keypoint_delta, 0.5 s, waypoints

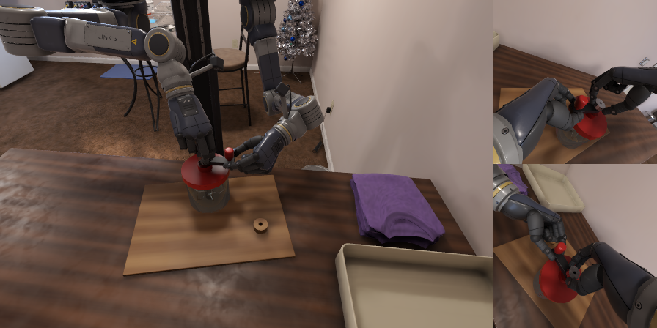R -102 382 451, 0 100 0, 46 0 -89, 23, tips 16 28 124, 24 65 126, 7 67 126, -10 42 56, -22 42 51. L -41 405 447, -91 41 4, 4 0 100, 7, tips 16 -32 124, 15 -62 125, 6 -45 63, -10 -43 56, -22 -42 51. Base. Camera 556, 0 68 73, 100 0 0

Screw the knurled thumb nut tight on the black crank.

R500500497534501485465501514t500512497i499495499m499494498r500500500l501499500 L502500500500500493501500506t503463481i509540476m500500500r500501500l500500500 B500500500
